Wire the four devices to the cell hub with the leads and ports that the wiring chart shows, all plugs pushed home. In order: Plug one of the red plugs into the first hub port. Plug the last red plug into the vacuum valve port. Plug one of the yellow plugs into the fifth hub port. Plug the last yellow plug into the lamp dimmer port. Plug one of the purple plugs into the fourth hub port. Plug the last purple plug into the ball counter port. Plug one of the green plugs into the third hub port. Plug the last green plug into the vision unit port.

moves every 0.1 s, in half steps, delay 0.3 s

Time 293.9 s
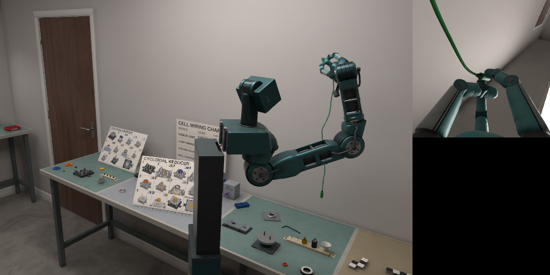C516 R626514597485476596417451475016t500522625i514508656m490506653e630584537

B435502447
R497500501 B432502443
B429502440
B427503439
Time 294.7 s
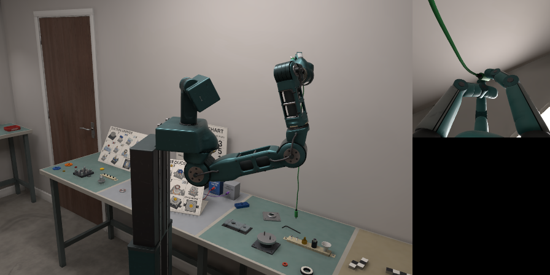C516 R582513567516476596413451502016t500522625i514508656m490506653e568584509

B425504438
B426504438
B428504440
B431504442
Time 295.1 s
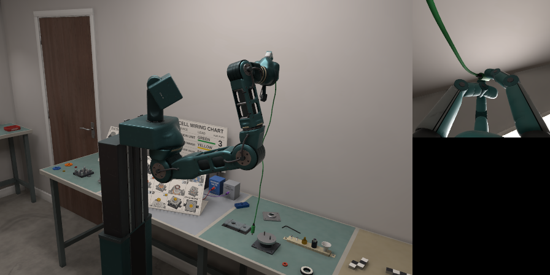C516 R554513557534476591415451518016t500522625i514508656m490506653e530584502

B433504444
B436503447
B440503451
R503500503 B444503454
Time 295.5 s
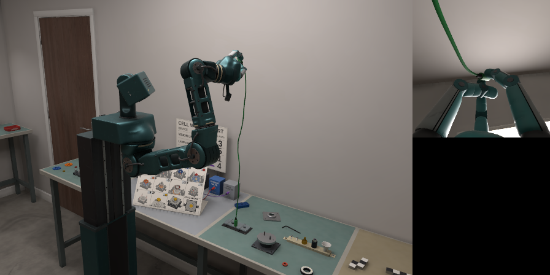C516 R527513552549476584419451533016t500522625i514508656m490506653e494584502

B449502458
B453502463
B459502466
B464502470
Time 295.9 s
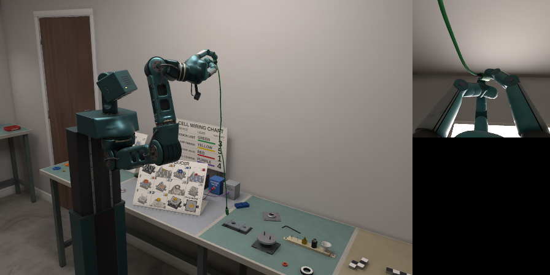C516 R505513553560476576425451544016t500522625i514508656m490506653e465584507

B470501476
R505502498 B475501482
B482501486
B488501490
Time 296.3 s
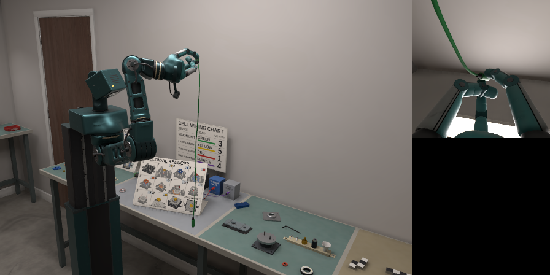C516 R491513554567476570429451551016t500522625i514508656m490506653e447584513

R505500498 B494501494
B496501498
B493501500
B486501503
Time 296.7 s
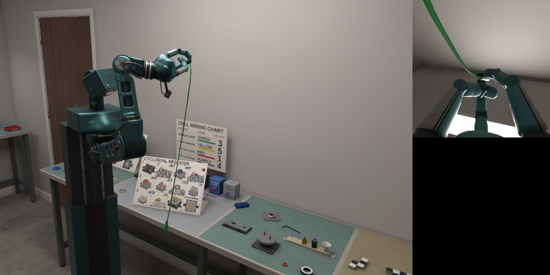C516 R486513556569476568430451553016t500522625i514508656m490506653e441584515

B479500507
B472500512
B465500516
B459500518
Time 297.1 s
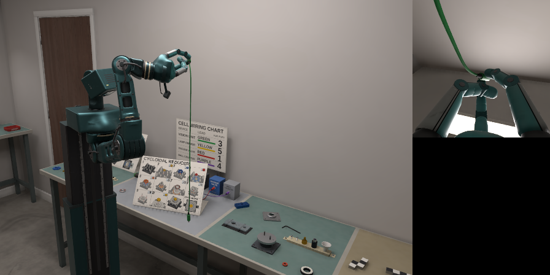C516 R484514558569476568431451553016t500522625i514508656m490506653e437583520

B454499521
R499500502 B448499523
B443498524
B439498525
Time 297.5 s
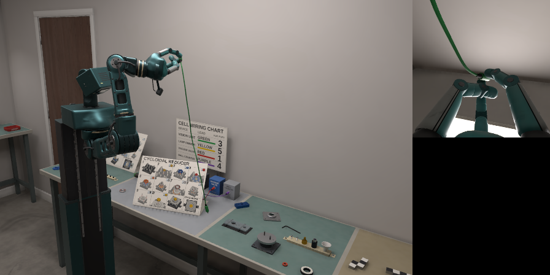C516 R474513575566476571429451550016t500522625i514508656m490506653e429583534

B435498525
B432498524
B429497525
B427497526
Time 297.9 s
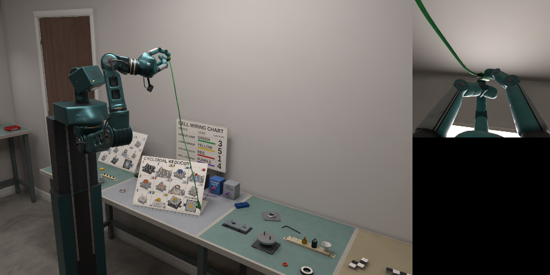C516 R458514601562476575426451546016t500522625i514508656m490506653e417584556

B426497524
B425497523
B424497523
B425498522
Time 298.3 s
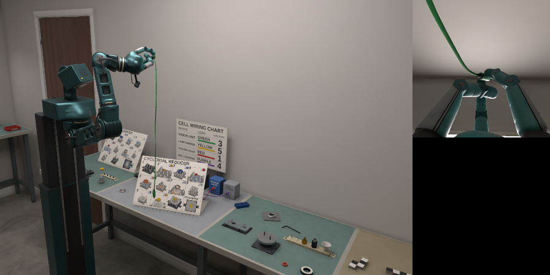C516 R438514629556476579422451540016t500522625i514508656m490506653e399584582

B427498521
B429498522
B432498522
B435498520
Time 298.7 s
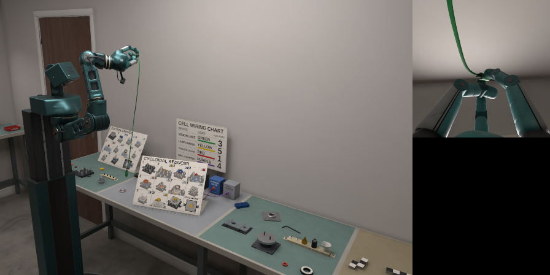C516 R413513657550476583420451534016t500522625i514508656m490506653e379584606

B439498518
B443498517
B448499515
B453499513
